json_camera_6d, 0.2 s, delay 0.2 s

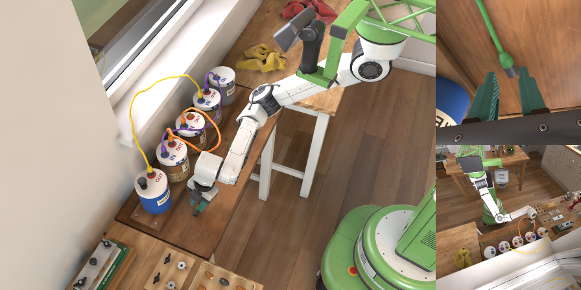R -67 207 1349, -17 64 75, 81 52 -26, 29. Base. Camera 2041, -5 -62 -78
{"arm": {"position": [-0.067, 0.207, 1.349], "rotation": [0.558, -0.563, 0.609, 0.813, 0.519, -0.264], "gripper": 0.029}, "base": [0.000, 0.000, 0.000]}

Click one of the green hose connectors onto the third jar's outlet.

{"arm": {"position": [-0.070, 0.215, 1.360], "rotation": [0.543, -0.570, 0.617, 0.822, 0.513, -0.249], "gripper": 0.029}, "base": [0.000, 0.000, 0.000]}
